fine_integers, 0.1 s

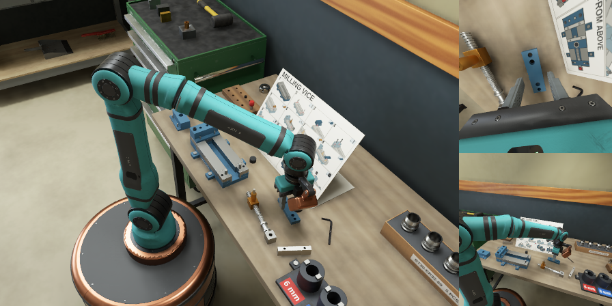R 423 -374 867, 0 0 -100, 98 -18 0, 48. Camera -142 -941 1842, 36 62 -70, 87 -50 1
42326,-37395,86685,-24150,-20085,4,4782

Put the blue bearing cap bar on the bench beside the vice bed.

42334,-37422,86674,-24047,-20180,1,4782
